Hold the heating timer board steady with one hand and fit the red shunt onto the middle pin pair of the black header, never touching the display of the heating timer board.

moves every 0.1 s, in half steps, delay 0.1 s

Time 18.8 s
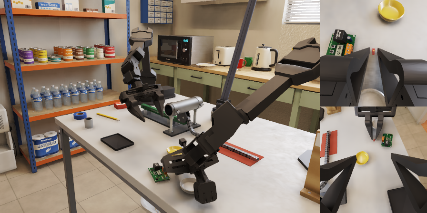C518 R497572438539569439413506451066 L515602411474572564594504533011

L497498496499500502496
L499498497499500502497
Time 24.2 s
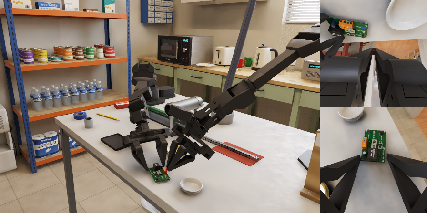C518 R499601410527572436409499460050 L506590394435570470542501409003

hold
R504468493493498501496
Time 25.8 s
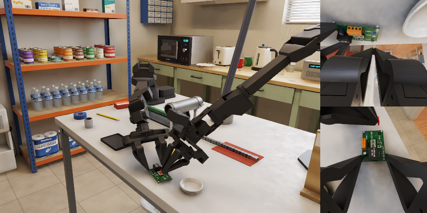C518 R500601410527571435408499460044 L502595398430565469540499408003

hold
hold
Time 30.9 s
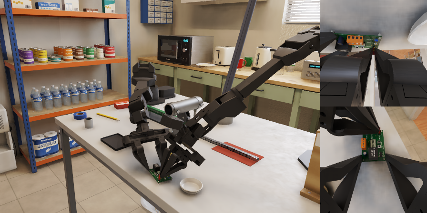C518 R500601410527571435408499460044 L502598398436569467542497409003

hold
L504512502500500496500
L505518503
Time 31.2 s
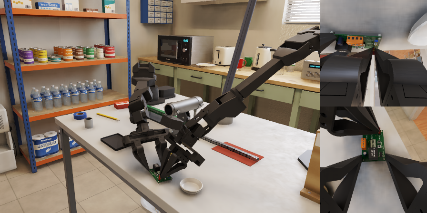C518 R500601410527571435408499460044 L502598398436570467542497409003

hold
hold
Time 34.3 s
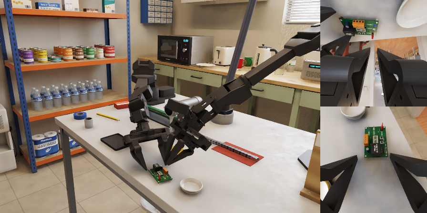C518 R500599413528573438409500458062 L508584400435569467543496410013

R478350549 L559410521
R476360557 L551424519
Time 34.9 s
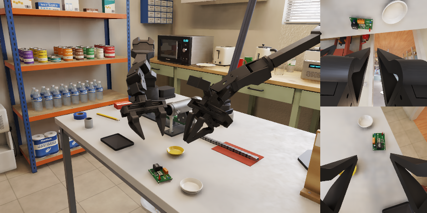C518 R497580426528573437409499458062 L519572403435569467543497410013

hold
R494446499
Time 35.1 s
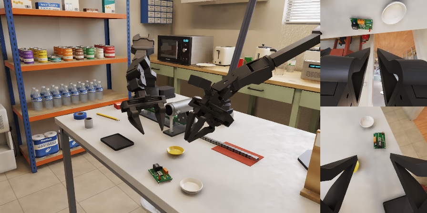C518 R497579428528573437409499459062 L519572403435569467543497410013

hold
hold
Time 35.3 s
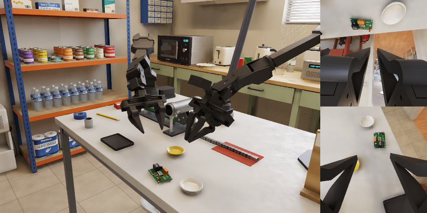C518 R497579428528573437409499459062 L519572403435569467543497410013

hold
hold
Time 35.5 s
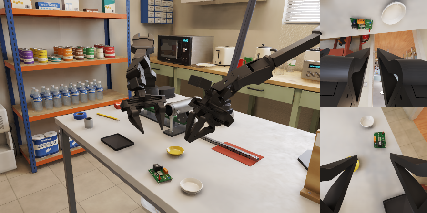C518 R497579428528573437409499458062 L519572403435569467543497410013

hold
hold
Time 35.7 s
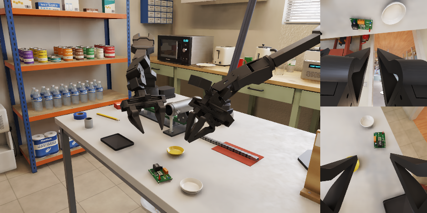C518 R497579428528573437409499458062 L519572403435569467543497410013

hold
hold
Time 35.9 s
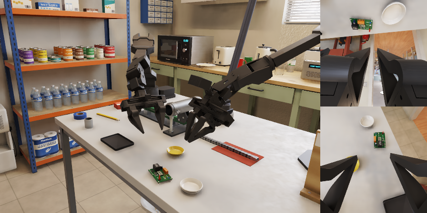C518 R497579428528573437409499459062 L519572403435569467543497410013

done
